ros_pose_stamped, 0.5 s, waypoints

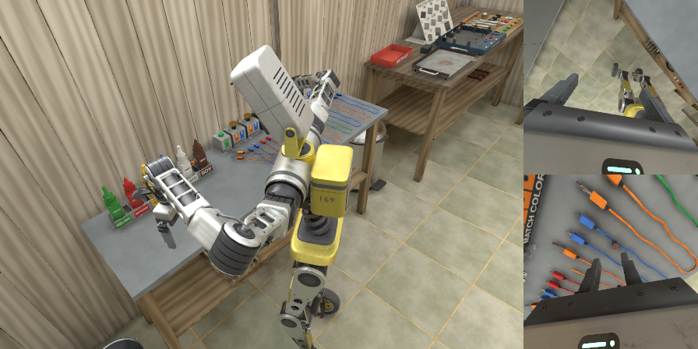R 208 -714 80, 0 1 -100, -95 -32 0, 36. L 302 317 361, 0 0 -100, 0 -100 0, 110. Base. Camera -164 851 1095, 28 -71 -65, -95 -29 -9
right_pose: {position: {x: 0.2083, y: -0.7139, z: 0.0805}, orientation: {x: -0.813, y: 0.582, z: 0.003, w: 0.002}}
right_gripper: {position: 0.0359}
left_pose: {position: {x: 0.3025, y: 0.3170, z: 0.3609}, orientation: {x: 1.000, y: 0.000, z: 0.000, w: 0.000}}
left_gripper: {position: 0.1100}
base: {forward: 0.0000, left: 0.0000, turn_left: 0.000}

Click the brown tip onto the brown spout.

right_pose: {position: {x: 0.1987, y: -0.7227, z: 0.0571}, orientation: {x: -0.803, y: 0.596, z: 0.001, w: -0.002}}
left_pose: {position: {x: 0.3025, y: 0.3171, z: 0.3608}, orientation: {x: 1.000, y: 0.000, z: 0.000, w: 0.000}}
